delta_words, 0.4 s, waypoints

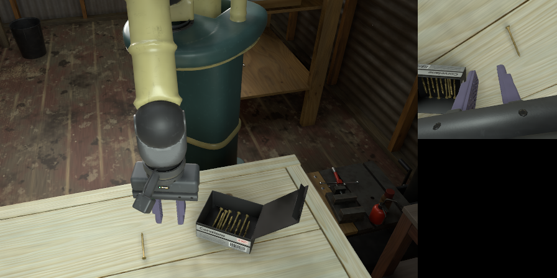R -72 573 456, 0 100 1, -100 0 6, 30. Camera 1520, 0 64 77, 100 0 0

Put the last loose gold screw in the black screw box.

R left 52 down 37 near 16 ccw 11
